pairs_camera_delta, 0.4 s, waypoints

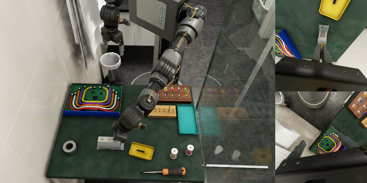R -129 -230 1278, 0 63 77, 75 51 -42, 110. L -100 210 1101, -38 53 76, -18 76 -62, 8. Camera 1077, 0 -63 -77

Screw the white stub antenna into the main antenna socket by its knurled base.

R: position x=+0 y=+1 z=+0 rotation rx=+0.1 ry=+0.0 rz=+0.0 | L: position x=+0 y=+0 z=+1 rotation rx=+0.0 ry=-10.4 rz=-13.2 grip=+13
